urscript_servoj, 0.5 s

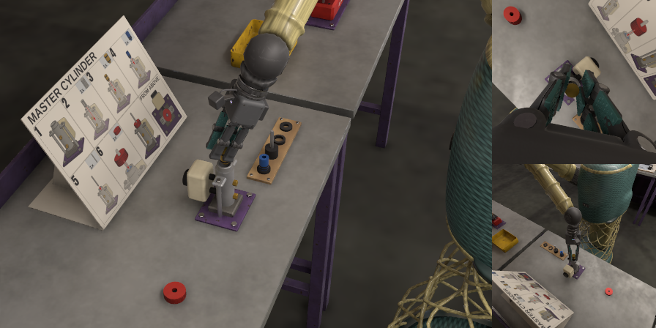R joints 131 5 61 109 103 44 58, 623 244 180, 31 26 -92, 65 -76 0, 21. Torso joints 609. Base. Camera 45 1307 1227, 33 -67 -67, -90 -44 0
servoj([2.2832, 0.0789, 1.0664, 1.9110, 1.7952, 0.7625, 1.0194])
rq_move(208)
set_torso([0.609])
set_base([0.000, 0.000, 0.0000])

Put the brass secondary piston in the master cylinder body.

servoj([2.2712, 0.0675, 1.0487, 1.9129, 1.7672, 0.7420, 1.0408])
rq_move(173)
set_base([0.000, 0.000, -0.0002])
